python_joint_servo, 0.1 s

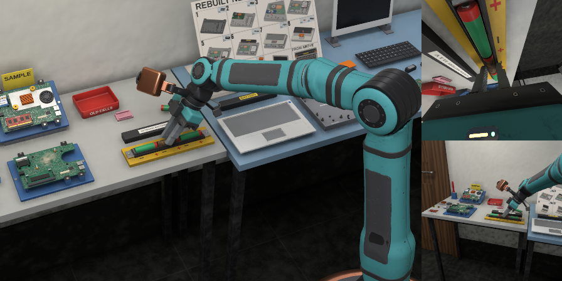R joints 11 7 109 38 57 -87, 750 -21 40, 31 46 -83, -83 55 0, 21. Camera -93 1209 1351, 37 -65 -66, -85 -52 4
arm.servo_j([0.199, 0.120, 1.898, 0.665, 0.987, -1.525])
arm.gripper.move(0.021)

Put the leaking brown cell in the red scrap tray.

arm.servo_j([0.198, 0.121, 1.899, 0.665, 0.986, -1.526])
arm.gripper.move(0.000)
